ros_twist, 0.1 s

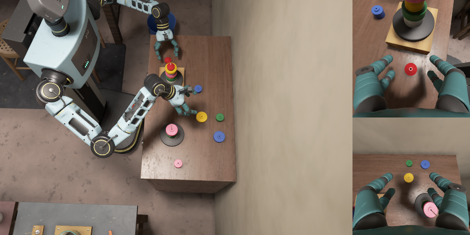R 595 -96 226, 61 14 -78, 23 -97 0, 72, tips 19 -44 131, 19 44 131, -19 44 131, -19 -44 131. L 408 208 65, 26 -55 -80, -90 -43 0, 72, tips 19 44 131, 19 -44 131, -19 -44 131, -19 44 131. Base. Camera 650 -550 1332, -9 32 -94, 97 24 -1

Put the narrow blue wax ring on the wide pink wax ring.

right_twist: {linear: {x: 0.010, y: 0.183, z: -0.159}, angular: {x: 0.01, y: -0.07, z: 0.44}}
right_gripper: {position: 0.072}
right_thumb: {thumb_x: 0.000, thumb_y: 0.000, thumb_z: 0.000}
right_index: {index_x: 0.000, index_y: 0.000, index_z: 0.000}
right_middle: {middle_x: 0.000, middle_y: 0.000, middle_z: 0.000}
right_ring: {ring_x: 0.000, ring_y: 0.000, ring_z: 0.000}
left_twist: {linear: {x: 0.000, y: 0.000, z: 0.000}, angular: {x: 0.00, y: 0.00, z: 0.00}}
left_gripper: {position: 0.072}
left_thumb: {thumb_x: 0.000, thumb_y: 0.000, thumb_z: 0.000}
left_index: {index_x: 0.000, index_y: 0.000, index_z: 0.000}
left_middle: {middle_x: 0.000, middle_y: 0.000, middle_z: 0.000}
left_ring: {ring_x: 0.000, ring_y: 0.000, ring_z: 0.000}
cmd_vel: {linear: {x: 0.000, y: 0.000}, angular: {z: 0.00}}
